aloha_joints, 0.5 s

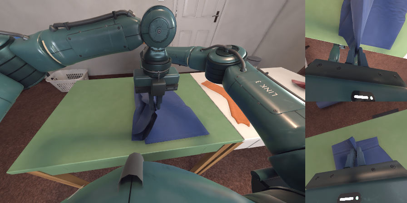R joints 98 7 -108 49 -99 59 -130, 719 -85 228, 57 -4 -82, -5 -100 2, 7. L joints 103 6 -79 99 105 -100 95, 342 -54 315, 0 1 -100, -1 -100 -1, 11. Torso joints 201. Base. Head -9 43. Camera 111 -12 552, 72 -11 -68, -15 -99 0
[1.798, 0.097, -1.384, 1.724, 1.827, -1.744, 1.659, 0.10, 1.711, 0.128, -1.885, 0.850, -1.735, 1.029, -2.261, 0.07, 0.201, 0.000, 0.000, 0.000, -0.149, 0.752]

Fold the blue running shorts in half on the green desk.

[1.769, 0.088, -1.410, 1.738, 1.795, -1.717, 1.671, 0.05, 1.673, 0.204, -1.865, 0.885, -1.712, 0.965, -2.348, 0.05, 0.201, 0.000, 0.000, 0.000, -0.149, 0.752]
